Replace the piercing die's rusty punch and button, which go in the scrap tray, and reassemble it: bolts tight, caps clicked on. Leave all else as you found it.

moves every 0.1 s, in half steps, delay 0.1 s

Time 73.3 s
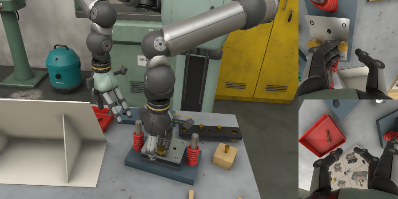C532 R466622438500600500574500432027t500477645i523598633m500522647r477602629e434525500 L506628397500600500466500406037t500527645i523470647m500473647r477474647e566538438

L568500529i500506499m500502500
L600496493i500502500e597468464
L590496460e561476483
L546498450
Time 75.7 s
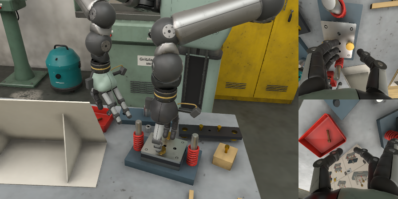C532 R466622438500600500574500432027t500477645i523598633m500522647r477602629e434525500 L514620401500600500466500406052t500535645i523466647m500465647r477465647e579528434

L508508542t500513500i500488500m500488500r500488500
L506512527t500513500i500488500m500488500r500488500
Lt500513500i500488500m500488500r500488500
Lt500513500i500488500m500489500r500488500
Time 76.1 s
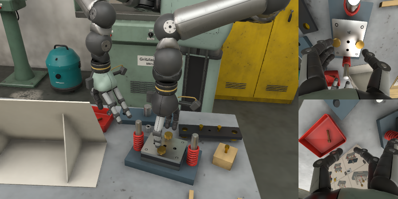C532 R466622438500600500574500432027t500477645i523598633m500522647r477602629e434525500 L515621407500600500466500406081t500549645i523451647m500451647r477451647e581527434

Lt500512500i500489500m500489500r500489500
Lt500512500i500489500m500489500r500489500
Lt500510500i500491500m500491500r500491500
Lm500494499
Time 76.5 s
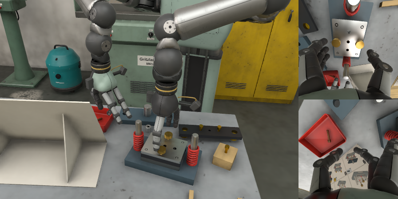C532 R466622438500600500574500432027t500477645i523598633m500522647r477602629e434525500 L515621407500600500466500406107t500563645i523437647m500438648r477438647e581527434

L502498504
hold
hold
hold
hold
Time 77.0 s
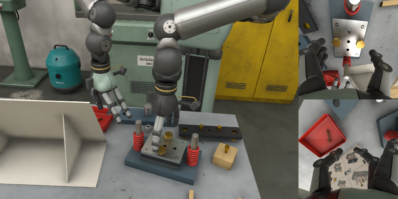C532 R466622438500600500574500432027t500477645i523598633m500522647r477602629e434525500 L515621407500600500466500406114t500567645i523435647m500435647r477435647e581527434

L501516501
L501534501
L503544500
L503542500
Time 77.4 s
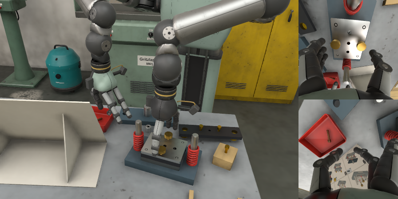C532 R466622438500600500574500432027t500477645i523598633m500522647r477602629e434525500 L514627407500600500466500406114t500567645i523435647m500435647r477435647e580530433

L503534503
L503522503
L503512503
hold
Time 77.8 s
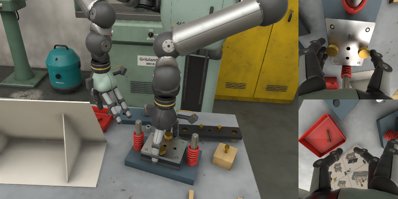C532 R466622438500600500574500432027t500477645i523598633m500522647r477602629e434525500 L515633407500600500466500406114t500567645i523435647m500435647r477435647e580534432

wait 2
Lt500496500i500502500m500504500r500502500
Lt500492500i500505500m500507500r500506500
Lt500490500i500508500m500510500r500509500
Lt500490500i500510500m500510500r500511500
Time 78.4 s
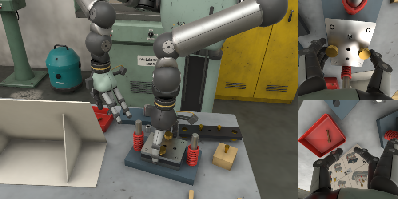C532 R466622438500600500574500432027t500477645i523598633m500522647r477602629e434525500 L514633407500600500466500406101t500560645i523440647m500442647r477441647e580534432

Li500510500m500511500r500511500
Lt500494500i500510500m500501500r500511500
Lt500498501i500502500m500504500r500503500
Lt500477501i500511501m500514501r500512501
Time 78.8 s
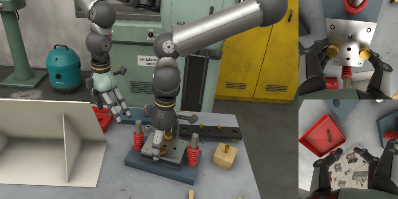C532 R466622438500600500574500432027t500477645i523598633m500522647r477602629e434525500 L515633407500600500466500406093t500557645i523447647m500446646r477447647e580534432

Lt500458496i500520500m500524500r500521500
Lt500452492i500525499m500527499r500526499
Lt500451489i500529497m500531497r500530497
Lt500451488
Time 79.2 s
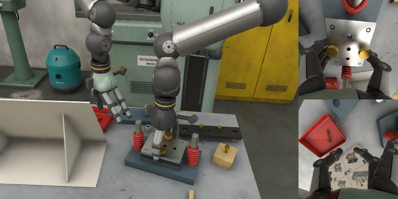C532 R466622438500600500574500432027t500477645i523598633m500522647r477602629e434525500 L514633407500600500466500406089t500554646i523447647m500447647r477447647e580534432

L501496501
L501490501t500451489
L503484500
L501478501
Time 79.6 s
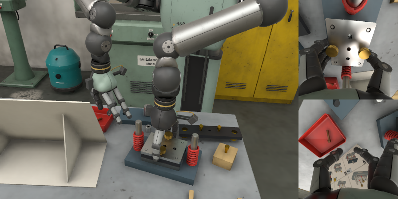C532 R466622437500600500574500432027t500477645i523598633m500522647r477602629e434525500 L514633407500600500466500406089t500554645i523448647m500448647r477448647e580534432

L501476501
hold
hold
hold
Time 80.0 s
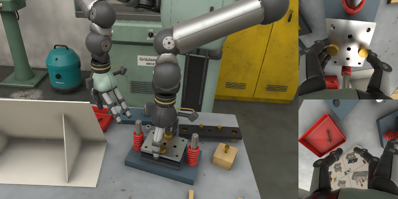C532 R466622438500600500574500432027t500477645i523598633m500522647r477602629e434525500 L514631407500600500466500406089t500554645i523448647m500448647r477448647e580532432

Rt500499500m500501500 L503472503
R503492503 L503448503
R504468501 L503428503
R511442497e514468499 L506414503
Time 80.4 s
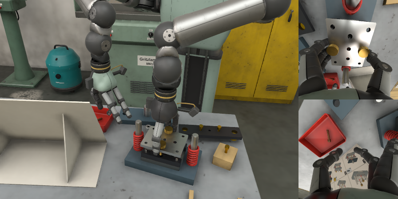C532 R466619437500600500574500432029t500476645i523598633m500522647r477602629e434524501 L514623407500600500466500406089t500554645i523448647m500448647r477448647e581528433

R533430484499506501500e539448487 L513400501e504436520
R558434469499510501500e558450466 L525398496e511428526
R577458456501512501500e567476447 L557420487e536446514
R588484447501512501500e575494435 L585448477e562466500
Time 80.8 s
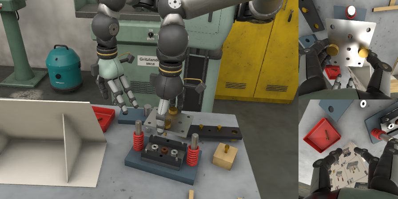C532 R476607431500600500569500428029t500476645i523598633m500523647r477602629e444514495 L520604406500600500466500406089t500554645i523448647m500448646r477448647e587514437

R593498441500514500500e586492435 L602474471e577480492
R593498441500514500500e589494440 L605488471e579490490
R592496446499514501500e589506443 L606494472e579496493
R591498447497514500500e589518446 L601492475e574498499
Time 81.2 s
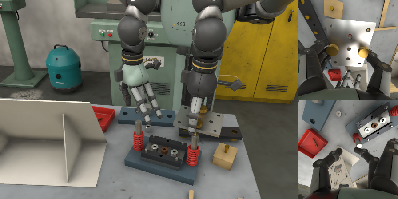C532 R497607418500600501561501421029t500476645i523598633m500523647r477602629e463513482 L542602398500600500466500406089t500554645i523448647m500448646r477448647e606511435

R587506449499514499500e594526450 L587492481e560498503
R584516449499514499500 L569492484e544500502
R565546461497510500500 L538494491e518500500
R541574475497506500500
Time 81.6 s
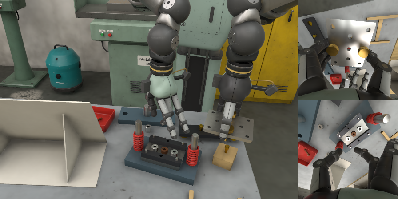C532 R515612407500600501553501415029t500476645i523598633m500523647r477602629e481520473 L558602394499600500466500406089t500554645i523448647m500448646r477448647e618511436

R517580491
R503568500 L495490506
R499538504
hold
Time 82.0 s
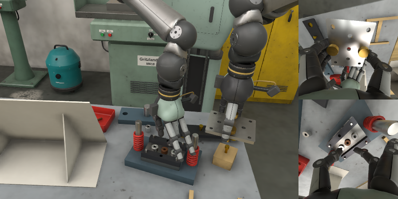C532 R517626405500600500552500415029t500476645i523598633m500523647r477602629e484529469 L557602394500600500466500406089t500554645i523448647m500448646r477448647e618511436

R500498506500500500500
hold
hold
hold
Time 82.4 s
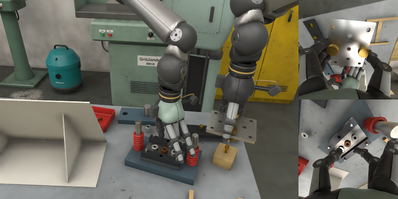C532 R517626405500600501552500415029t500476645i523598633m500523647r477602629e484529469 L557602394500600500466500406089t500554645i523448647m500448646r477448647e618511436

hold
R497498506 L496492504
R495496506 L495490506
hold
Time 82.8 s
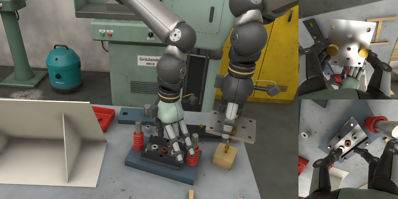C532 R517626406500600501552500415029t500476645i523598633m500523647r477602629e483529469 L557601395500600500466500406089t500554645i523448647m500448646r477448647e617511436

hold
hold
R500518506
R500534508
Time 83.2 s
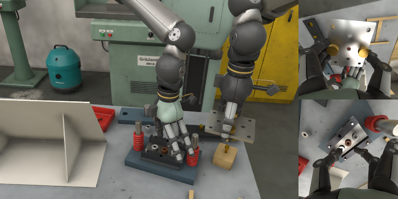C532 R517628406500600501552500415029t500476645i523598633m500523647r477602629e483530469 L557601395500600500466500406089t500554645i523448647m500448646r477448647e617511436

R499536507
R499528504
R499522504
R499518504
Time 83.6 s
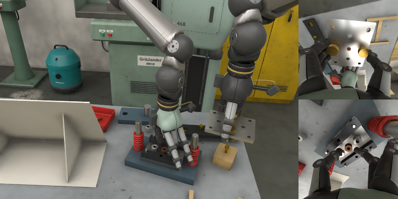C532 R517635406500600501552501415029t500476645i523598633m500523647r477602629e483534468 L557601395500600500466500406089t500554645i523448647m500448646r477448647e617511436

R499510504
hold
hold
Rt500503500m500497500
R499500504t500506500m500494500
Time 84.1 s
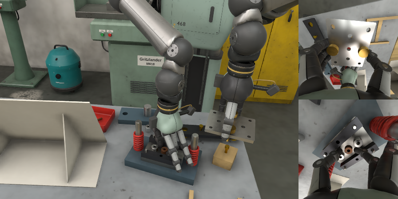C532 R517636406500600500552500415027t500476645i523598633m500522646r477602629e483535468 L557601395500600500466500406089t500554645i523448647m500448646r477448647e617511436

Rt500510500m500490500
Rt500504500m500496500
Rt500500501m500499500
Rt500505498i500503497m500491496r500498502
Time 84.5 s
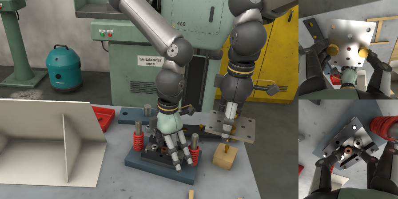C532 R517636406500600500552500415019t500481645i523598633m500518647r477602629e483535468 L557601395500600500466500406089t500554645i523448647m500448646r477448647e617511436

Rt500511495i500500499m500482492r500495504
Rt500516493i500497502m500476489r500494505
Ri500496503r500494505
Ri500496503r500494505 L499492504
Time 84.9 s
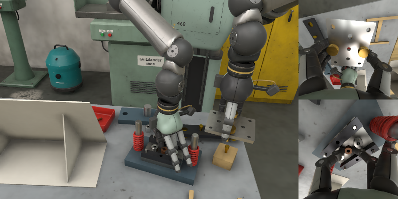C532 R517637406500600501552501415015t500483644i523592638m500516646r477597634e483536468 L557601395500600500466500406089t500554645i523448647m500448646r477448647e617511436

R499494504r500493505
R499490504i500499500r500493505
R499484504r500493504
R499480504r500493504
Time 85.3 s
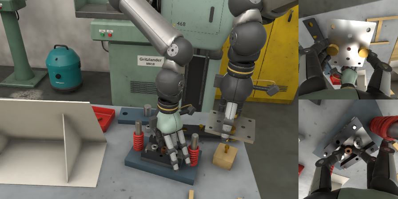C532 R517635406500600500552500415015t500483644i523586642m500516646r477589639e483535468 L557601395500600500466500406089t500554645i523448647m500448646r477448647e617511436

R499470504i500502498r500493504
R499456504r500493504
R499438504e506464508
R499418504e511450512
